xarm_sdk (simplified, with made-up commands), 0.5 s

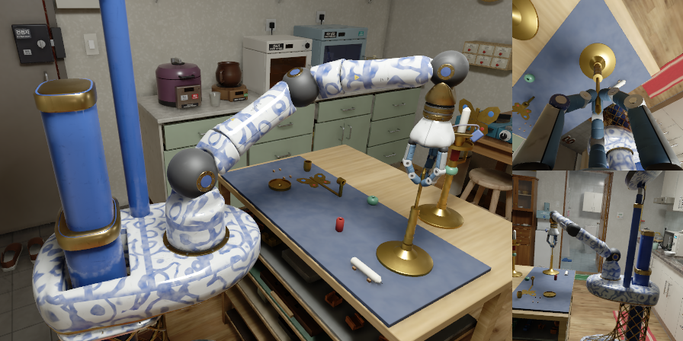R 568 -153 1024, -1 0 -100, -87 -49 1, 3, tips 0 -9 146, 9 5 146, -8 4 146. Base. Camera -70 -757 1410, 31 85 -43, 94 -34 2
arm.set_servo_cartesian([567.9, -153.2, 1023.6, 179.4, 0.3, -60.9])
arm.set_gripper_position(19)
arm.move_thumb(0.0, -9.4, 145.6)
arm.move_index(9.1, 5.2, 146.0)
arm.move_middle(-7.8, 4.2, 146.3)
base.move(0.0, 0.0, 0.0)

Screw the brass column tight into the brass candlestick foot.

arm.set_servo_cartesian([567.6, -152.9, 1024.2, 179.5, -0.4, -117.7])
arm.set_gripper_position(0)
arm.move_thumb(0.0, -2.5, 142.0)
arm.move_index(-0.6, 1.2, 141.0)
arm.move_middle(1.0, -4.3, 140.0)
